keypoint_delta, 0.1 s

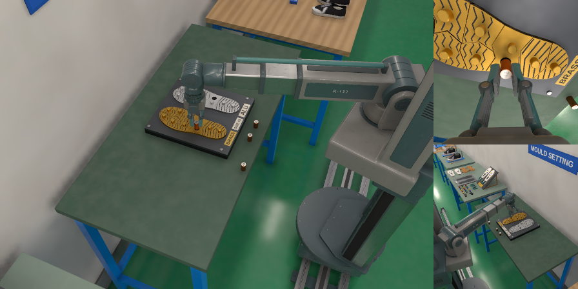R -81 1082 946, 0 100 -1, 100 0 -7, 17. Base. Camera 2009, 0 79 61, 100 1 0

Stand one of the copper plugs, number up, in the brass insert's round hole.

R500517500517501499483501501 B500500500
